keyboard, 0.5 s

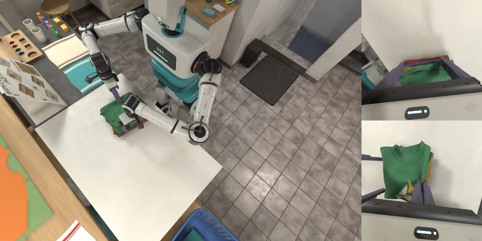R -298 888 553, 15 97 -21, -55 26 79, 6. L -185 901 414, -9 99 11, -79 0 -61, 122. Base. Camera 980, 6 90 44, 100 -7 0

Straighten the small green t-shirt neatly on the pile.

R> a3 f1 w5 z40
